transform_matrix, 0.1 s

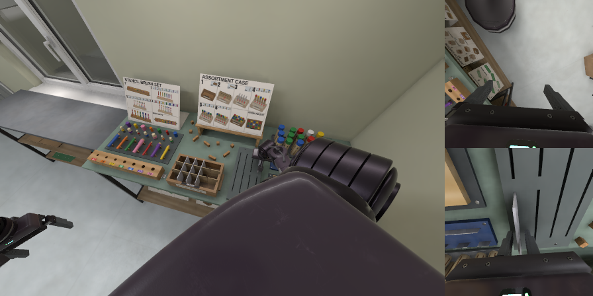R 321 -528 851, 17 -24 -95, 82 57 0, 24. L 510 342 1068, 0 0 -100, 0 100 0, 110. Base. Head -41 54. Camera 110 -48 1633, 44 -38 -81, -65 -76 0
right matrix: -0.545 0.821 0.170 0.321 0.784 0.571 -0.244 -0.528 -0.297 0.000 -0.955 0.851; gripper: 0.024
left matrix: -1.000 0.000 -0.002 0.510 0.000 1.000 -0.002 0.342 0.002 -0.002 -1.000 1.068; gripper: 0.110
base: 0.000 0.000 0.000
head: -0.711 0.948

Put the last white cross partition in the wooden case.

right matrix: -0.545 0.821 0.172 0.322 0.784 0.571 -0.244 -0.527 -0.298 0.002 -0.954 0.848
left matrix: -1.000 0.000 -0.001 0.510 0.000 1.000 -0.002 0.343 0.001 -0.002 -1.000 1.068
